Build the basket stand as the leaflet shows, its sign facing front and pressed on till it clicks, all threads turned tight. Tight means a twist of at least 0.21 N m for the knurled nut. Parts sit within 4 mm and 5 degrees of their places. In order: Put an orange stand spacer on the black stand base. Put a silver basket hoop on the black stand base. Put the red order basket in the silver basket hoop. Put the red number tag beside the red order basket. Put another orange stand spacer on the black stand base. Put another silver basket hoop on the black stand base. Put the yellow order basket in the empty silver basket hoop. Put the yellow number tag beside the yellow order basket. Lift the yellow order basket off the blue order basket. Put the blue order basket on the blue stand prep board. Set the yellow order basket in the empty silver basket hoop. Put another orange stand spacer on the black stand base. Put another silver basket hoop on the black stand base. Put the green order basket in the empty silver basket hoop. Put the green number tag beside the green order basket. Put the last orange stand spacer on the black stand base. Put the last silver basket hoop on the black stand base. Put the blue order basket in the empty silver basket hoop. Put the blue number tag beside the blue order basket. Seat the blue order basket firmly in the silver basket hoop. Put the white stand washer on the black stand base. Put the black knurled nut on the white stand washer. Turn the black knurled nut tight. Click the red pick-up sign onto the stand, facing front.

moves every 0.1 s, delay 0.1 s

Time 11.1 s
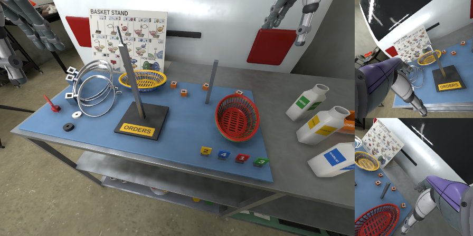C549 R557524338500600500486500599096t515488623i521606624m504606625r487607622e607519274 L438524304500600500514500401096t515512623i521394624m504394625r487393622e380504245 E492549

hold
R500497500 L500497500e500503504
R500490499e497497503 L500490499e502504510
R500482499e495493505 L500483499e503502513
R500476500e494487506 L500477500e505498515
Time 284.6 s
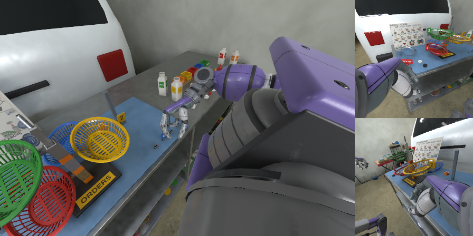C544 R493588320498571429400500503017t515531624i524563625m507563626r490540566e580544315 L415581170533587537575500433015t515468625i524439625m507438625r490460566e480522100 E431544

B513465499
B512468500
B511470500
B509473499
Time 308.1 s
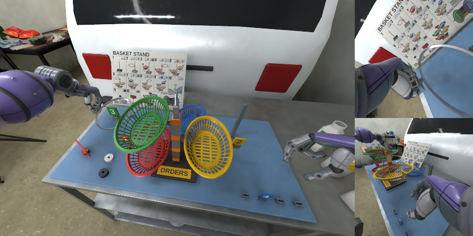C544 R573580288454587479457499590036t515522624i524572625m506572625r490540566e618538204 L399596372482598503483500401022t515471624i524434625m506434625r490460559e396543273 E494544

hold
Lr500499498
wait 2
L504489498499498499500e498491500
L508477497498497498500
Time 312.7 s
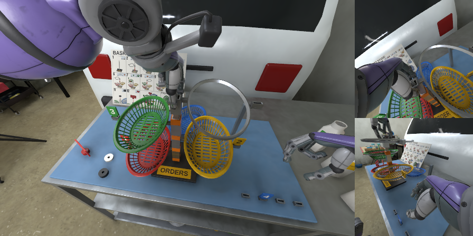C544 R573580288454587479457499590036t515522624i524572625m506572625r490540566e618538204 L494548315507600499484500401022t515471624i524434626m507434625r490457556e413515285 E494544

L500511500
hold
hold
hold
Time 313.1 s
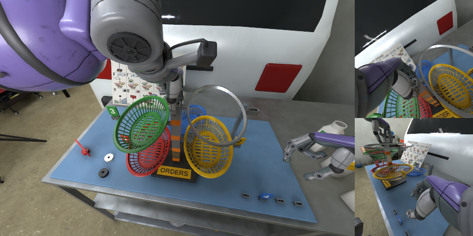C544 R573580288454587479457499590036t515522624i524572625m506572625r490540566e618538204 L494552315507600499484500401022t515471624i524434626m507434625r490457556e412518285 E494544

Lt501488497i499506498m500506498
Lt500499500i500500501m500501500
Lt500501500i500499500m500499500
Lt500501500i500498500m500498500
Lt500502500i500498500m500498500
Lt500502500i500497500m500497500
Lt500509500i500493500m500493500r500502504
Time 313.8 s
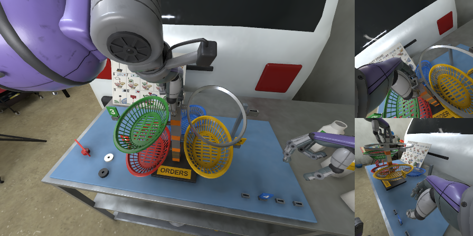C544 R573580288454587479457499590036t515522624i524572625m506572625r490540566e618538204 L494552315507600499484500401027t515473625i524432626m507432625r490457556e412518285 E494544

Lt500507500m500494500r500501505
Li500496500r500501506
Lr500501506
Lm499500500r500501505
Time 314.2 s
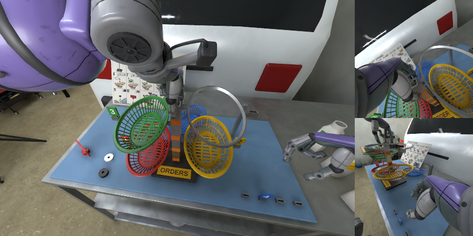C544 R573580288454587479457499590036t515522624i524572625m506572625r490540566e618538204 L494552315507600499484500401040t515480625i524425626m507425626r490458560e412518285 E494544

hold
hold
Lr500500501
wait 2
R499496511497502500500t500505500i500496500m500495500 L500494500
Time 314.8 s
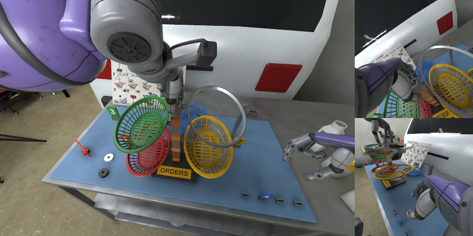C544 R573580288454587479457499590036t515522624i524572625m506572625r490540566e618538204 L494552315507600499484500401041t515481625i524425626m506425626r490459566e412518285 E494544

R498492523495506500500 L500486500
R497488535493510501500i500496500m500495500 L499479500
R495484545491513501500t500504500i500496500m500496500 L496475500500500499500
R494482549491514501500t500504499i500498499m500498499 L489479499499500497500
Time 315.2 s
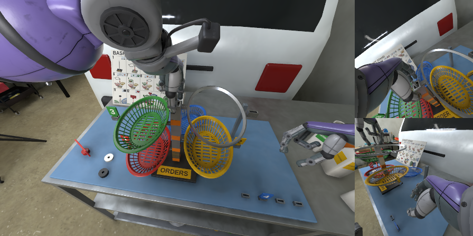C544 R572577297452585477465506593027t515526624i524568625m506568625r490540566e621535214 L494547315507600499484500401041t515481625i524425626m506425626r490459566e412515284 E494544

R495483550491515501500t500501500i500499500m500498500 L480487498498501496500
R495482549490515501500t500503500i500499500m500498500 L470498497498501493500
R495483549490514501500t500509498i499496500m500495499r500500498 L462507497497501491500e456519472
R494485547491514501500t500499500i500501500m500501500r500500501 L457513495496502490500e452523463
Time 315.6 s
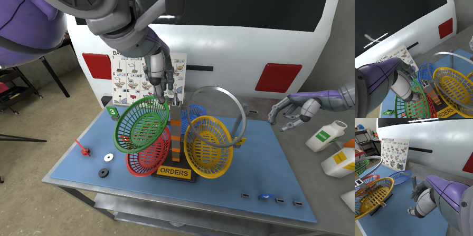C544 R570569319445580475485520597022t515529624i524566625m506565625r490540566e621530235 L486541314514599497483500401041t515481625i524425626m506425626r490459566e403516279 E494544

R494487544491515500500t499498500i500500501m500501500r500500501 L455516492496502490500
R494491539491515500500 L455518489497502491500
R494495537491515499500t500498501 L455519486497502492500
R493499533490515499500i500499500 L457520483498501493500
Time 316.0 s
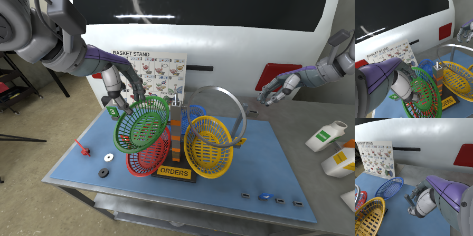C544 R567563338439576476506534594021t515530624i524566626m506565625r490540566e616526254 L467547311528596492480497402041t515481625i524425626m506425626r490459566e384526261 E494544

R493503528490515499500 L460520480499501494500
R493508524490515498500 L461521476499501495500
R492511521490515497500 L463521475499501496500
R492513519490515497500 L463521474499500496500
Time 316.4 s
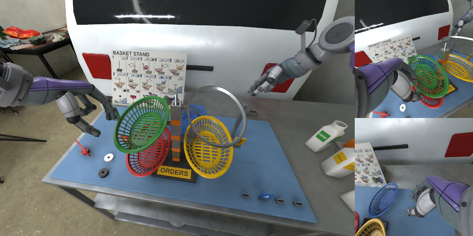C544 R564565351435573479527548583021t515529625i524565626m506565625r490540566e609524268 L449556302537592489478497402041t515481625i524425626m506425626r490459566e372531234 E494544

R492514517490515497500 L463521473500500496500
R491515516490515497500e481487521 L463521472500501497500e500492464
R490516516490515498500e479487521 L463522472499501497500
R490515516491516498500 L460524471500501496500e511484448
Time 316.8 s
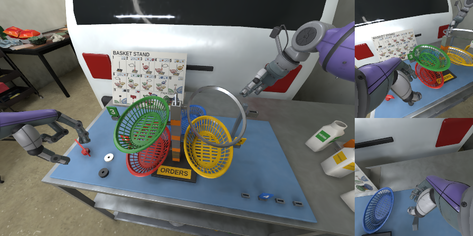C544 R560571359433572482546559566021t515529625i524565626m506565625r490540566e601522278 L434565291541590488477498403041t515481625i524425626m506425626r490459566e370527209 E494544

R489518513490516498500 L461524470500501496500e513479456
R489517512491516498500 L461523470500501497500e513484463
R487519510491516499500 L463520474501501497500e511496471
R485520509492516499500 L471517479500501498500e508500481
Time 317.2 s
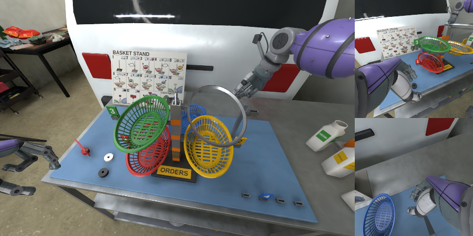C544 R556578365431572487561566544021t515529625i524565626m506565625r490540566e592521286 L418575278547588488476500403041t515481625i524425626m506425626r490459566e375522189 E494544

R485522508492516499500 L480513485499501499500
R486521507492517500500 L490506492
R485522506492517500500
R485522505493516499500 L500500500500500500500
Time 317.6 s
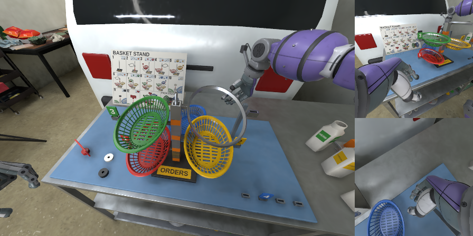C544 R549587369430571496569570519021t515529625i524565626m506565625r490540566e583524293 L408580271549587488475500403041t515481625i524425626m506425626r490459566e377522183 E494544

R483522505493516500500
R481522504495511500500
R481522503497506500500
R488514502
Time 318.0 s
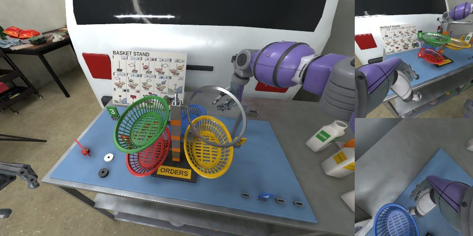C544 R542597372430571504571570496021t515529625i524565626m506565625r490540566e574530298 L408580271549586488476500403041t515481625i524425626m506425626r490459566e377522183 E494544

hold
hold
hold
R497503500500501499500
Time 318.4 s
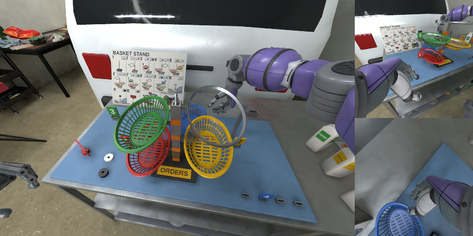C544 R539600372430571505571570494021t515529625i524565626m506565625r490540566e571532299 L408580271549587488475500403041t515481625i524425626m506425626r490459566e377522183 E494544

R493507500
R489511499499501499500
R487513500
R488513501500501500500e489504503
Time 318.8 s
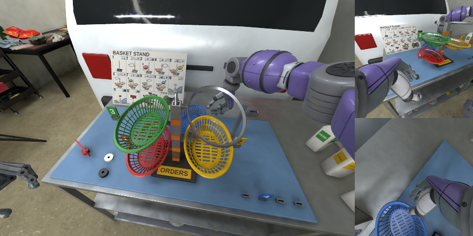C544 R536603372431572505572569493021t515529625i524565626m506565625r490540566e569533300 L408580271549587488475500403041t515481625i524425626m506425626r490459566e377522183 E494544

R490511501500501500500
R493507500
R496505500
hold
